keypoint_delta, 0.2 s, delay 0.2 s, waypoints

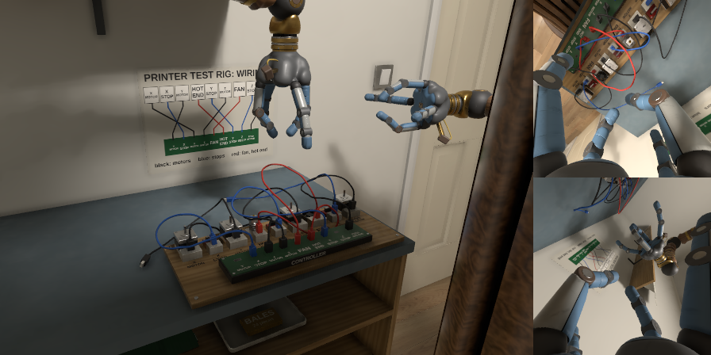R 320 198 1027, -99 0 -15, 0 -100 0, 24, tips 0 -22 179, 144 0 159, 0 22 179, -146 0 157. L 39 228 881, 0 100 0, -91 0 -42, 23, tips 0 22 179, 115 0 176, 0 -21 179, -101 0 178. Base. Camera 451, 0 37 93, 100 -1 0

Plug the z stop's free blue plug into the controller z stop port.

R499501500500502501501493501t500500500i502500498m500501500r500500500 L476496511497499518490501495t500497501i530500482m500504500r455500479 B500500500
